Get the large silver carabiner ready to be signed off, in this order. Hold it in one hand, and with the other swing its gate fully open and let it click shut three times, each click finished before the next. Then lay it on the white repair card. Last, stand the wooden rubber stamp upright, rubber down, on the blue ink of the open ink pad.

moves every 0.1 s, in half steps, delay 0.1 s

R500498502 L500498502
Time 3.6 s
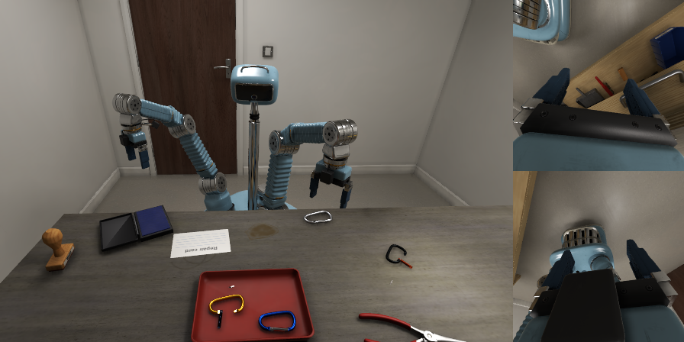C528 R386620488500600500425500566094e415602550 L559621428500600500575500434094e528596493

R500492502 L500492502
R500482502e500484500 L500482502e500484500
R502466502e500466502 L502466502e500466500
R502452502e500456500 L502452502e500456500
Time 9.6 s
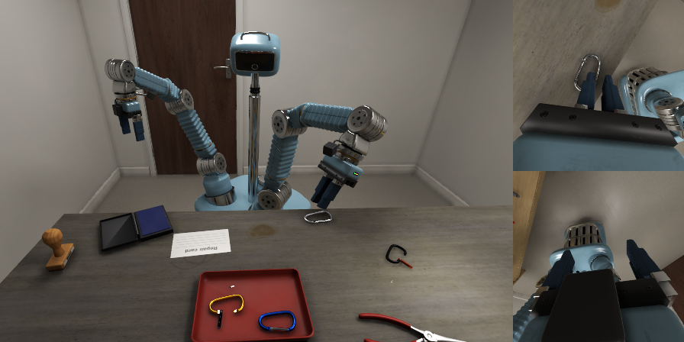C528 R386592488500600500424500566094e415574550 L540601394456588480459500591017e530570474

L490514494500502500500
L496512498
L498514500
hold
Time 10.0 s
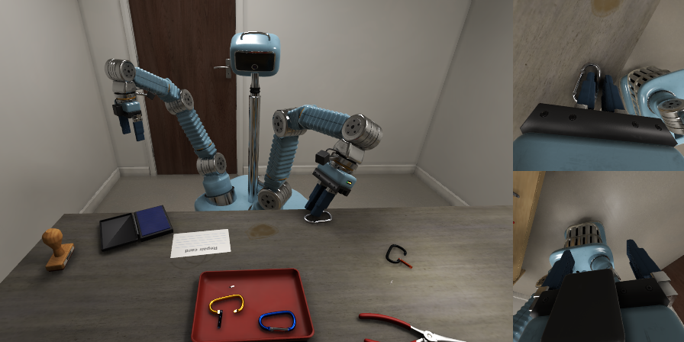C528 R386592488500600500425500566094e415574550 L538605392456588481460500592017e529570474

hold
hold
R502498500500500500460 L500506502500500500484
R502496500500500500460
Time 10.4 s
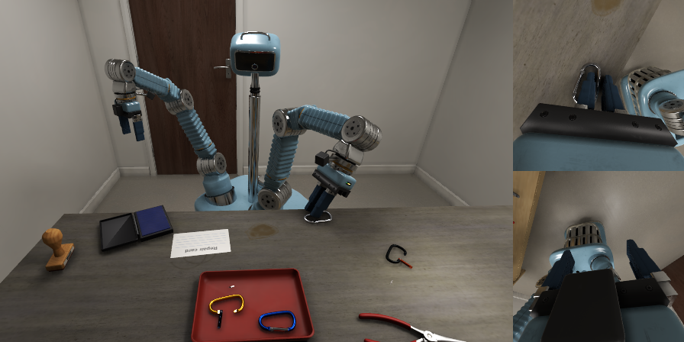C528 R386592488500600500425500566086e415574550 L537605393456588481460500592008e529570474

R502496500500500500464
hold
hold
hold
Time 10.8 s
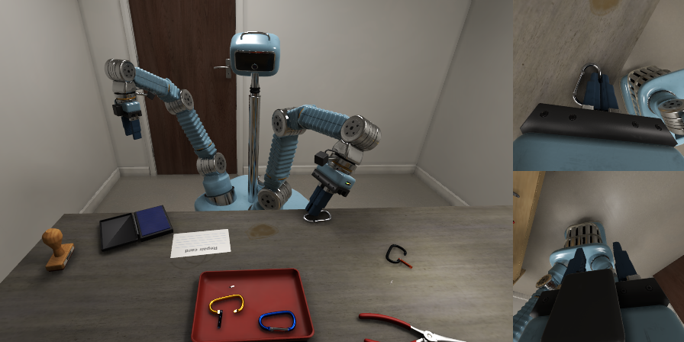C528 R386592488500600500425500566050e415574550 L537605393456588481460500592005e529570474

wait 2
L502502498
L504486498
R504496498498500500500 L502470502496502500500
R519492483494500494500 L490464504488514500500
R539486463488498486500 L474470507478526499500
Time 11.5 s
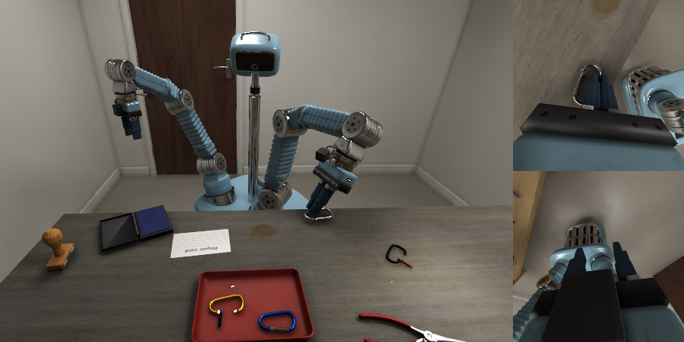C528 R388592486502600498425503566050e415574549 L537601393455587479464503593005e530570474

R562480436479498479500 L458480503466538497500e473494525
R579474417473498471500 L446484504458548497500e469494533
R589472409471498469500 L442486504454552498500e477494537
R595470403469498467500 L440486506452554496500e483494539
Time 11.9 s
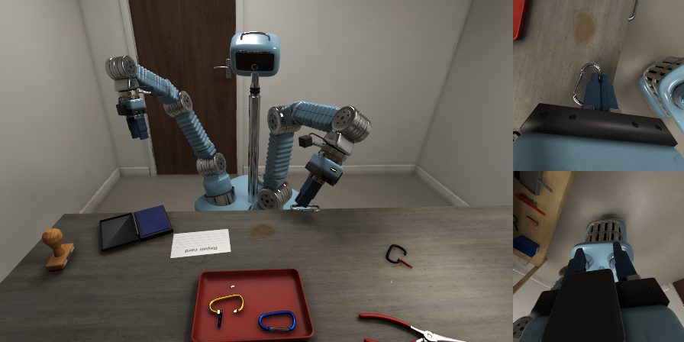C528 R403587470520596482426527562050e415575542 L526598393449581471495531595005e524568481

R595468405469498467500 L440486506450552494500
R593466403469498465500 L440486504450548492500
R593466403469498465500 L440484504448546490500
R593464405467498467500 L440484506448546490500
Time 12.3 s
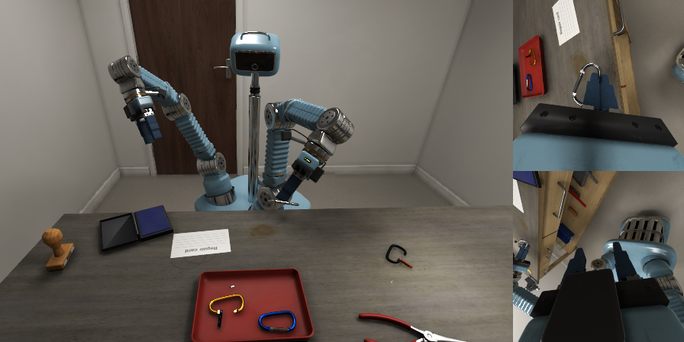C528 R423581449542583463436556552050e416576535 L513596393441572463530562573005e522568490

R593462405467498467500 L440484506446544488500
R595462405467498465500 L440486506443542486500e497502538
R591462405467498465500 L440484506443540484500e497504536
R589462407469498467500 L442484506441538484500e505504534
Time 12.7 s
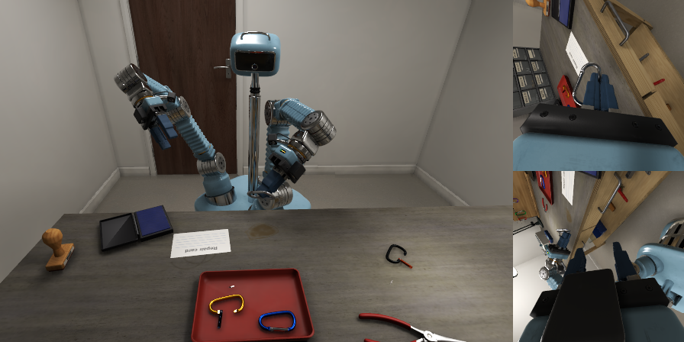C528 R442574429560560448451580536050e417578528 L501593394435562455553579531005e522568498

R589462407469498467500 L440484506441538484500e511504534
R587464411469498467500 L440484506439536482500e515504530
R572474426475500473500 L440484506439532480500e515504528
R560486440481500483500 L442484506439530478500e517504525
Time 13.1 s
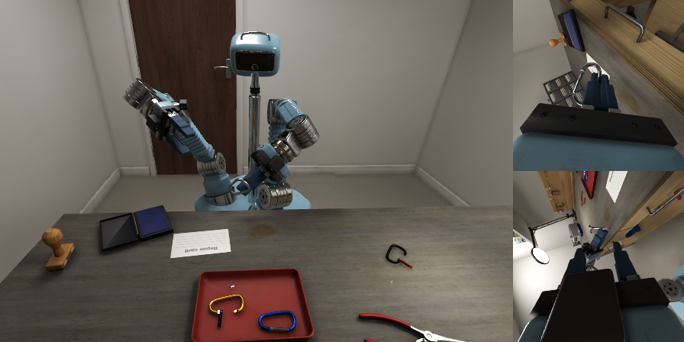C528 R459568411572535440469593518050e419582518 L488591395430549448565573481005e524569505

R550502452488500490500 L448484506443526480500
R545514460494500494500 L454486506449522482500
R537518469 L464490505462516487500
R531516477 L474492505474512491500
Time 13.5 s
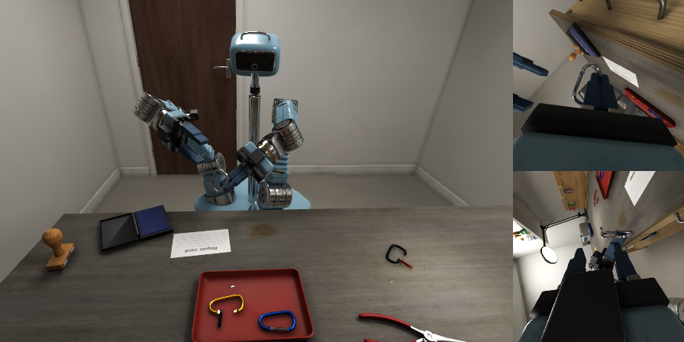C528 R469570402574529439474596514050e422584511 L478589395427539444568551447005e529570508

R518510487 L488494504
L496496504496502498500
hold
hold
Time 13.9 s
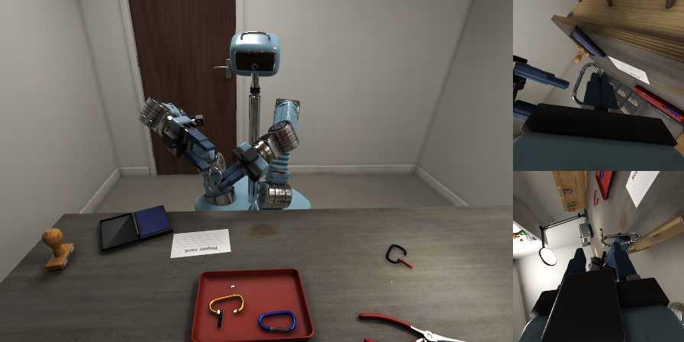C528 R471572400573529438474596514050e423585510 L477588395426538444567547443005e530570508

hold
L500496502
R500496504
R500494506
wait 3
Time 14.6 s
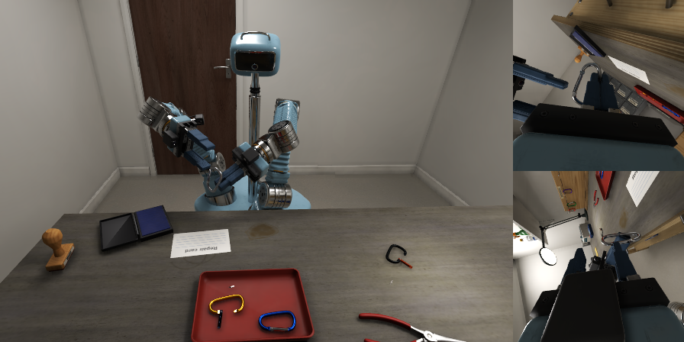C528 R471571400573529438474596514050e423585510 L477588395426538444567547443005e530570508

R502502498
R508508492498498500500
R519514483498496498500
R529516477500494498500
R529516479
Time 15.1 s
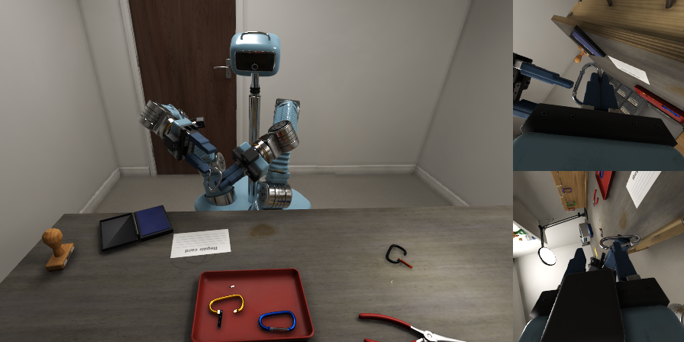C528 R474574398575528440475596512050e424587506 L477589395427538443568547443005e530570508

R529520481502496498500
R527520483
R525520483
R522516487500498498500
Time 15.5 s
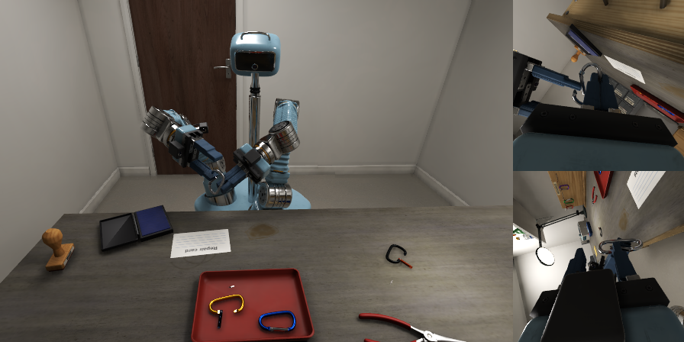C528 R477576395576528442474596513049e426589503 L478589394428539442569547445005e529570508

hold
hold
hold
R518510491
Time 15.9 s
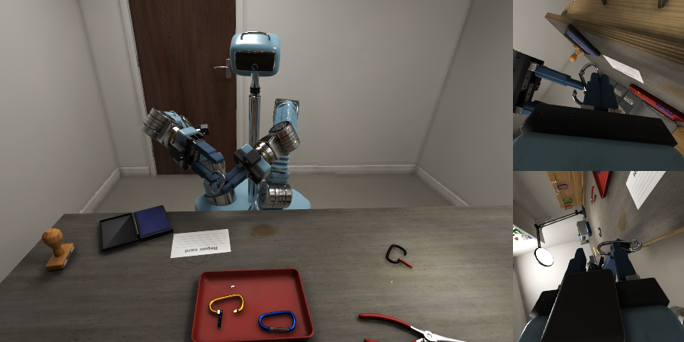C528 R477577394576529442474596514049e426590502 L478590394429539442570547446005e529570508

hold
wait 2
R518512491
hold
R518512491
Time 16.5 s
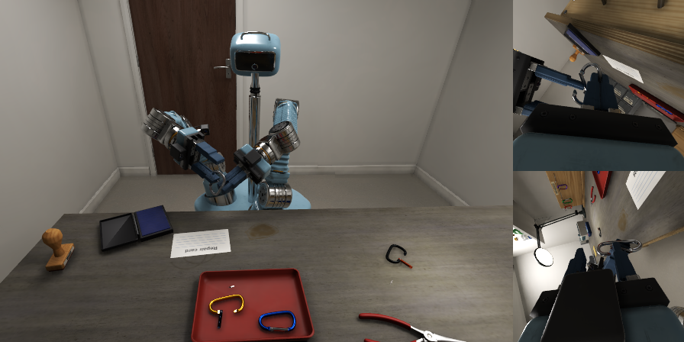C528 R478577394576529442474596514049e427590502 L479590394429539442570547446005e529570508

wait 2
R487486516498504498500
R459466537496506500500
R465470533496506500500
R488486512
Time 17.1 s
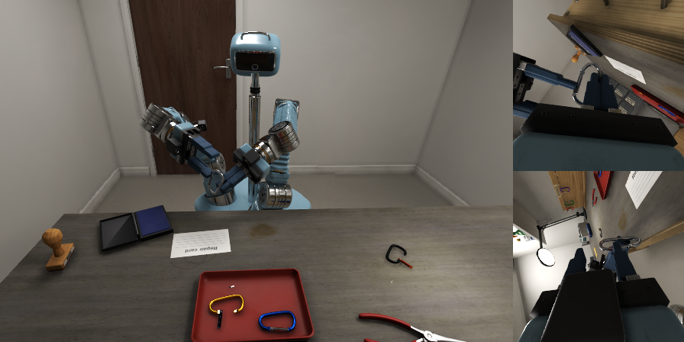C528 R472573399574529439474596513050e423586509 L477588396427538444568547443005e530570508

R498494504
hold
R502498502
R516506489500496500500
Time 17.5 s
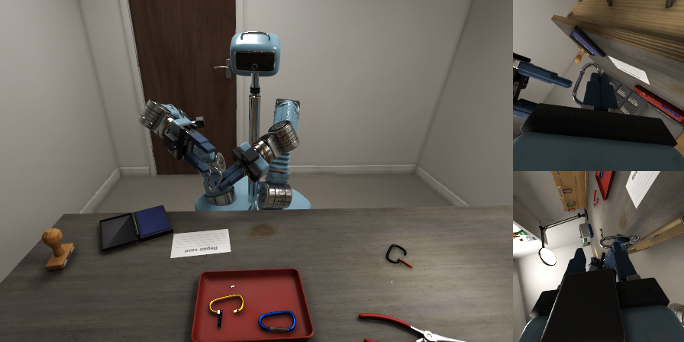C528 R472572399574528439474596513050e423585510 L476588395426538444567547443005e530570508

R529516479500494498500
R531520477502494498500
R529522481502496498500
R529524481
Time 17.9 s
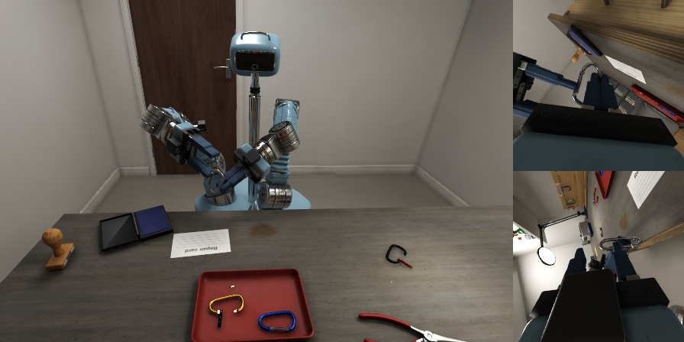C528 R476575396576528441475596513049e425589504 L478589395428539443569547445005e529570508

R527522483500498498500
R524516487
hold
hold
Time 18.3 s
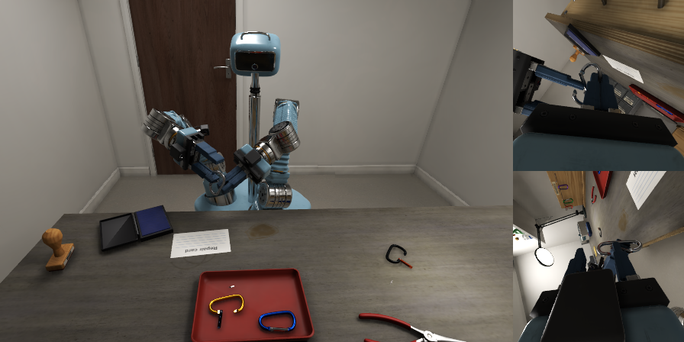C528 R478577394576528442474596513049e426590503 L479590394429539442570547446005e529570508

R487488516498504498500
R459468537498506500500
R465472533498504500500
R488488512498502500500
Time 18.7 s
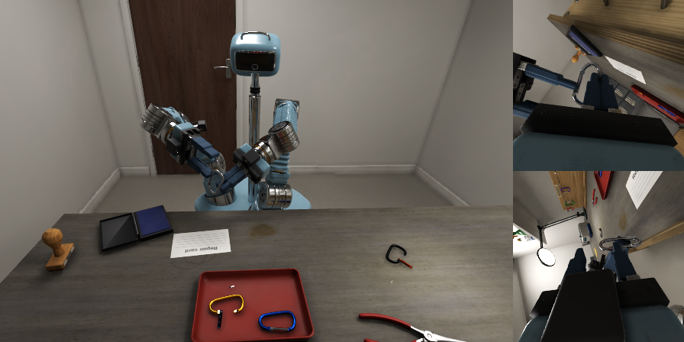C528 R472573399574529440474596514050e423586509 L477588396427538444568546443005e530570508

hold
R500494504
R502496502
R514506492500496498500
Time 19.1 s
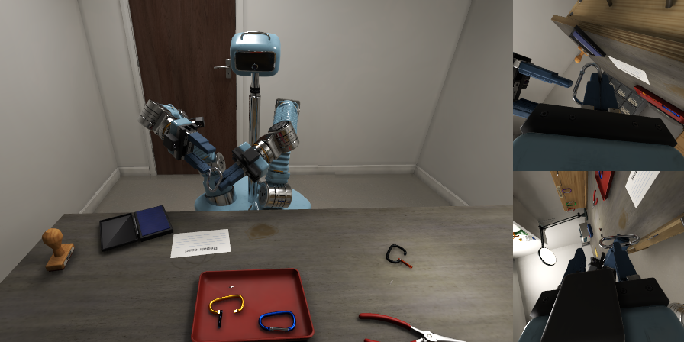C528 R472572399574528439474596513050e423586509 L476588395426538444567547443005e530570508

R527516479500494498500
R531518477502494498500
R531522479502496498500
R529522481
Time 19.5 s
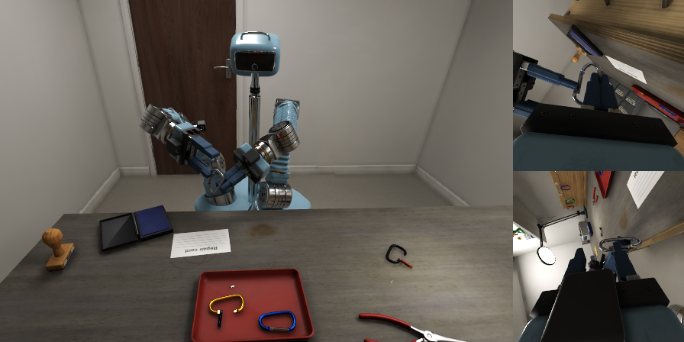C528 R476575396576528442475596513049e425589504 L478589394428539443569547445005e530570508

R527522483500498498500
R524516487
R520514491500498498500
hold
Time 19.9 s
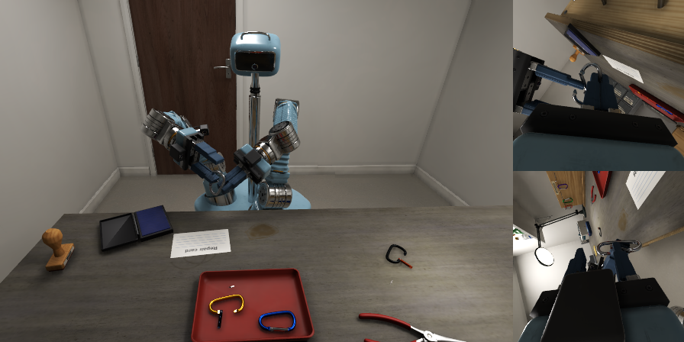C528 R477577394577529442474596514049e426590502 L479590394429539442570546446005e529570508

hold
R485484519498502498500
R452460546496506500500
R436452560496506500500
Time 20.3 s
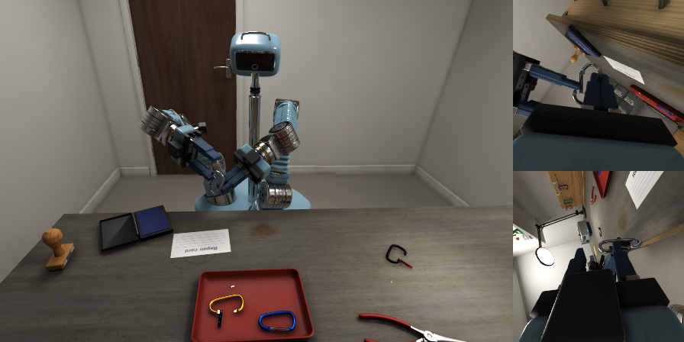C528 R473574399575529441474596514050e423587507 L477589395427538443568547443005e530570508

R436454554
R457470535 Le522502493
Le546504490
Le556506488
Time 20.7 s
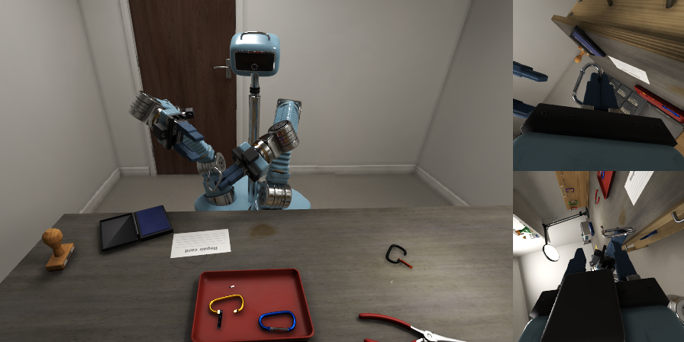C528 R464568406574528439475596513050e419584515 L476588395426538444567547443005e535571507

Le556508486
Le551508484
R500496504 Le547510482
Le545510482
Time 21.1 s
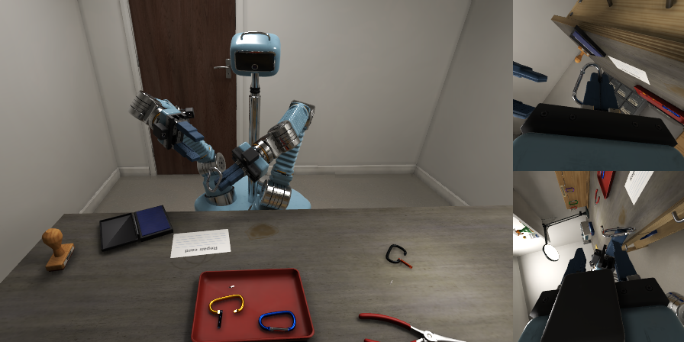C528 R464568406574528439475596513050e419584515 L476588395426538444567547443005e545572504

Le541510483
Le539510481
R498498504 Le537512481
R477496525 L498498498510496504500e519506479
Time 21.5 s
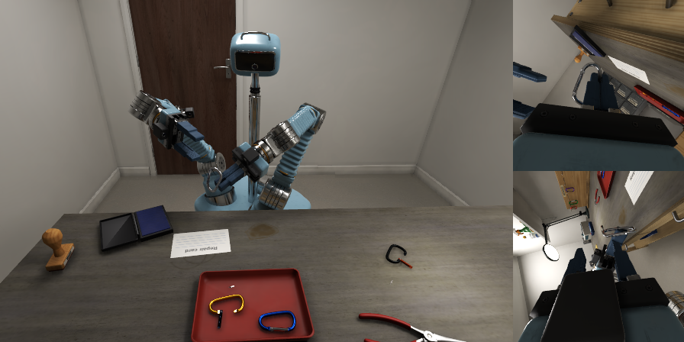C528 R464568406574528439475596513050e419584515 L477588395426538444567547443005e554575500

R450492552 L498500492522492507500
R432490570500500500500 L494502486536486511500
R432494574 L491504480549482514500
R438498568 L491506476557478518500
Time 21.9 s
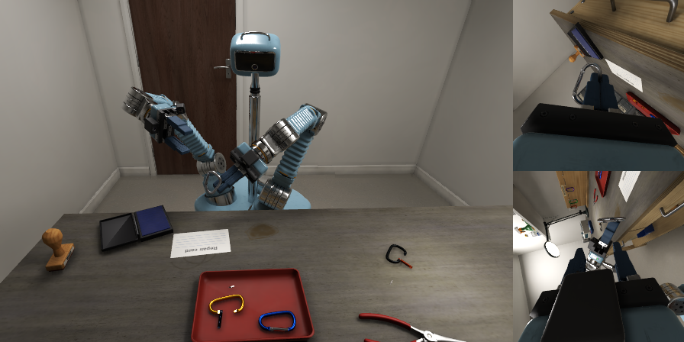C528 R452567418574528439475596513050e412580528 L475589392428546448568564463005e550573495

R446498560 L491506476559476518500
R458498545 L491506476559474518500
R469498535 L493506474559470516500
R485498521 L493506474557468514500
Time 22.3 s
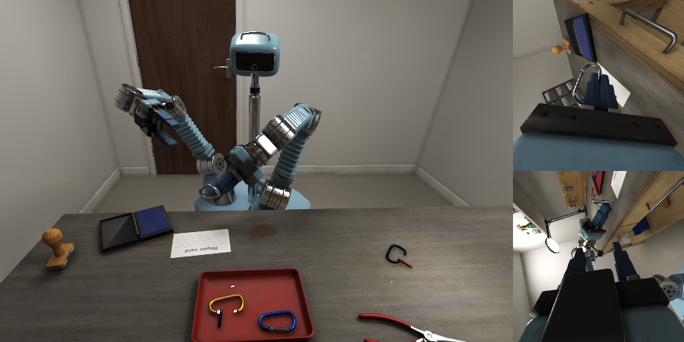C528 R442567428574528439475596513050e410578538 L474592386431558457561579507005e544571485

L491506476556468512500
L491506476556466510500
L493504474556464508500
L493504474554460506500
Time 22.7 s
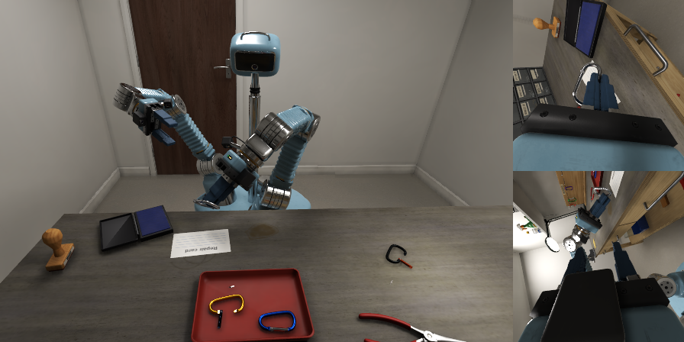C528 R442567429574528439475596513050e410578539 L472593382435568465551572547005e541571476

L493506476554460506500
R500496502 L491504476552458504500
L491504476552458502500
L491504476550456500500
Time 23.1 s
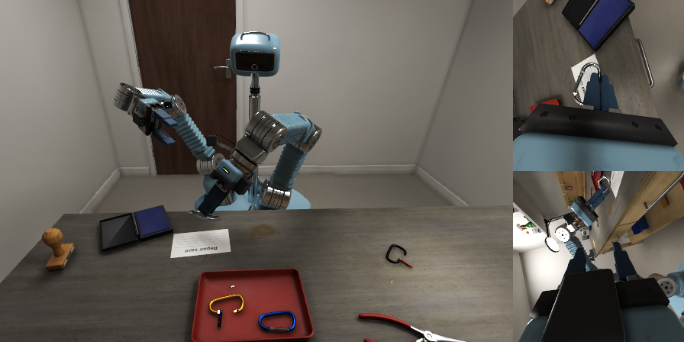C528 R442567429574528439475596513050e410578539 L470595375443579477526543586005e538577456

L493506476550454498500
L493504478546454496500
L491504480542458497500
L493510484532466497500
